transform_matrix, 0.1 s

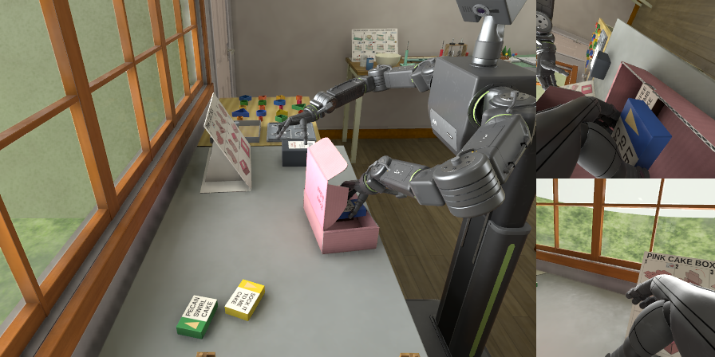R 555 -198 196, 20 64 -74, 95 6 31, 81, tips 13 -10 103, 17 89 104, 3 89 105, -11 91 103, -24 88 86. L 399 98 94, 42 7 -91, -16 99 0, 56, tips 13 -7 105, 18 -76 106, 4 -76 105, -10 -77 102, -23 -73 92. Base. Camera 601 1036 706, 3 -88 -48, -100 -3 -2
right matrix: -0.241 0.949 0.204 0.555 0.767 0.057 0.639 -0.198 0.595 0.311 -0.741 0.196; gripper: 0.081; thumb: 0.013 -0.010 0.103; index: 0.017 0.089 0.104; middle: 0.003 0.089 0.105; ring: -0.011 0.091 0.103; little: -0.024 0.088 0.086
left matrix: -0.894 -0.161 0.417 0.399 -0.146 0.987 0.068 0.098 -0.423 0.000 -0.906 0.094; gripper: 0.056; thumb: 0.013 -0.007 0.105; index: 0.018 -0.076 0.106; middle: 0.004 -0.076 0.105; ring: -0.010 -0.077 0.102; little: -0.023 -0.073 0.092
base: 0.000 0.000 0.000

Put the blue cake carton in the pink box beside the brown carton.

right matrix: -0.241 0.949 0.205 0.555 0.767 0.057 0.639 -0.198 0.595 0.311 -0.741 0.196; thumb: 0.013 -0.011 0.104; little: -0.023 0.088 0.085
left matrix: -0.894 -0.161 0.418 0.400 -0.146 0.987 0.068 0.098 -0.424 0.000 -0.906 0.052; gripper: 0.041; thumb: 0.013 -0.019 0.104; index: 0.017 -0.071 0.106; middle: 0.004 -0.071 0.105; ring: -0.010 -0.075 0.102
